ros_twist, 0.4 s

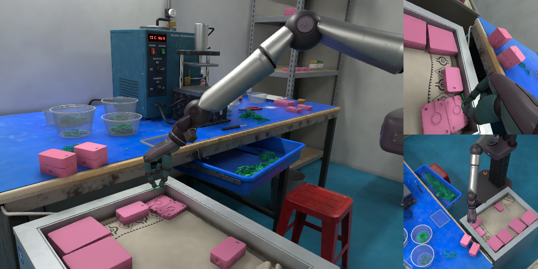R 612 443 81, 0 0 -100, 60 80 0, 0, tips 15 36 125, 16 57 126, 6 44 67, -10 41 60, -21 41 54. Camera -39 904 466, 69 -67 -28, -69 -72 4

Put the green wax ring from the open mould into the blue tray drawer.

twist: {linear: {x: 0.018, y: -0.103, z: 0.061}, angular: {x: 0.32, y: -0.33, z: -0.26}}
gripper: {position: 0.000}
thumb: {thumb_x: 0.000, thumb_y: 0.000, thumb_z: 0.000}
index: {index_x: 0.000, index_y: 0.000, index_z: 0.000}
middle: {middle_x: 0.000, middle_y: 0.000, middle_z: 0.000}
ring: {ring_x: 0.000, ring_y: 0.000, ring_z: 0.000}
little: {little_x: 0.000, little_y: 0.000, little_z: 0.000}
